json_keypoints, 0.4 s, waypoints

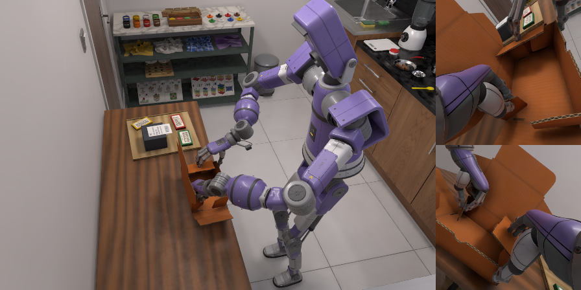R 459 -85 919, 38 8 -92, 90 19 39, 87, tips 15 -4 124, 22 98 125, 4 97 125, -12 98 122. L 530 82 893, 10 0 -99, -53 85 -5, 0, tips 15 -41 123, 22 -54 125, 6 -52 124, -11 -43 55. Base. Camera 668 978 2030, -17 -72 -67, -98 20 2
{"right": {"points": [413.5, -95.4, 1029.4, 411.4, -95.4, 898.2, 507.4, -75.3, 939.9], "thumb": [14.8, -4.3, 124.0], "index": [22.2, 97.8, 124.7], "middle": [4.0, 96.7, 125.3], "ring": [-12.3, 97.5, 121.7]}, "left": {"points": [517.9, 82.3, 1012.2, 525.0, 90.8, 892.3, 535.5, 73.8, 893.4], "thumb": [14.7, -41.4, 122.8], "index": [21.9, -53.5, 124.8], "middle": [5.7, -52.4, 124.1], "ring": [-10.8, -43.5, 55.1]}, "base": [0.0, 0.0, 0.000]}

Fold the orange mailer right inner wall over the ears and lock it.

{"right": {"points": [422.0, -102.1, 1015.7, 419.5, -102.9, 887.1, 504.5, -84.9, 918.6], "thumb": [14.9, -1.7, 124.6], "index": [21.3, 95.6, 125.5], "middle": [4.0, 96.6, 125.3], "ring": [-12.2, 97.8, 121.6]}, "left": {"points": [518.2, 82.7, 1003.0, 523.0, 91.7, 883.0, 533.6, 74.7, 883.8], "thumb": [19.6, -70.8, 107.2], "index": [19.9, -38.4, 117.8], "middle": [5.2, -37.7, 116.6], "ring": [-10.3, -43.0, 55.6]}, "base": [-0.1, -0.2, 0.000]}
